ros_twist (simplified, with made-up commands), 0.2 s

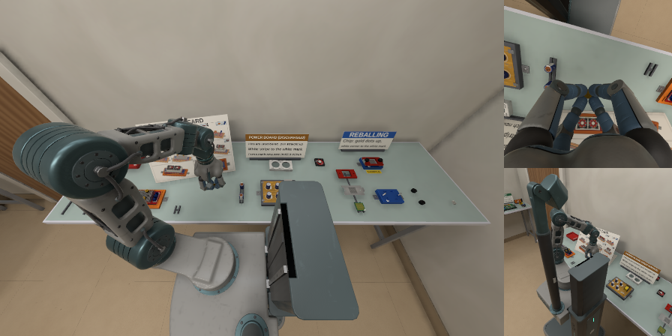R 102 -301 140, 0 1 -100, 85 -53 0, 11, tips 0 -15 157, 15 0 157, 0 15 157, -15 0 157. Base. Head -90 52. Camera -60 88 746, 0 -62 -79, -100 0 0

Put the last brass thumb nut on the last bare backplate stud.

twist: {linear: {x: 0.204, y: -0.085, z: 0.072}, angular: {x: 0.01, y: -0.01, z: 1.25}}
gripper: {position: 0.000}
thumb: {thumb_x: 0.000, thumb_y: 0.000, thumb_z: 0.000}
index: {index_x: 0.000, index_y: 0.000, index_z: 0.000}
middle: {middle_x: 0.000, middle_y: 0.000, middle_z: 0.000}
ring: {ring_x: 0.000, ring_y: 0.000, ring_z: 0.000}
cmd_vel: {linear: {x: 0.000, y: 0.000}, angular: {z: 0.00}}
head: {pan: 0.00, tilt: 0.00}
